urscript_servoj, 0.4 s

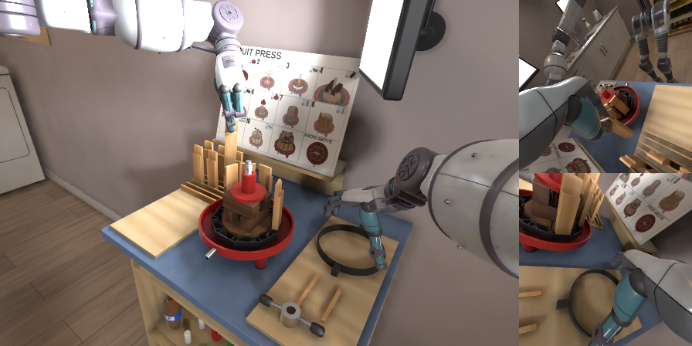R joints 86 31 -94 66 102 -39 -35, 833 -95 46, 0 0 -100, 51 86 0, 119, tips 22 -38 136, 30 153 137, 6 153 138. L joints 97 36 -86 57 124 -93 -107, 789 249 252, 6 -7 -100, 58 82 -3, 0, tips 21 -45 152, 25 -68 155, 9 -55 79. Torso joints 534. Base. Camera 273 -244 489, 70 54 -47, 63 -78 5
servoj([1.5091, 0.5457, -1.6426, 1.1564, 1.7868, -0.6749, -0.6084]) # right
rq_move(0) # right
set_thumb([0.022, -0.038, 0.136]) # right
set_index([0.030, 0.153, 0.137]) # right
set_middle([0.006, 0.153, 0.138]) # right
servoj([1.6999, 0.6340, -1.5005, 0.9894, 2.1574, -1.6213, -1.8644]) # left
rq_move(255) # left
set_thumb([0.021, -0.045, 0.152]) # left
set_index([0.025, -0.068, 0.155]) # left
set_middle([0.009, -0.055, 0.079]) # left
set_torso([0.534])
set_base([0.000, 0.000, 0.0000])

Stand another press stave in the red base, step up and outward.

servoj([1.5045, 0.5439, -1.6426, 1.1524, 1.7883, -0.6742, -0.6118]) # right
servoj([1.7337, 0.6952, -1.5053, 1.2144, 2.1068, -1.2537, -1.3420]) # left
rq_move(254) # left
set_thumb([0.023, -0.061, 0.147]) # left
set_index([0.028, -0.052, 0.149]) # left
set_torso([0.536])
